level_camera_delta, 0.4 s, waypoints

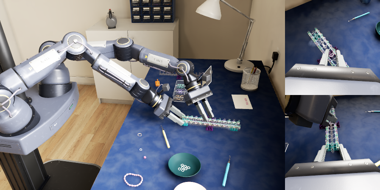R 125 644 878, 77 61 -20, -25 0 -97, 41. L 231 617 851, 36 74 -56, -84 0 -54, 22. Camera 662, -3 50 86, 100 6 0

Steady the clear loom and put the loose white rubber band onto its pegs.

R500500500500500500517 L500487500500500500500
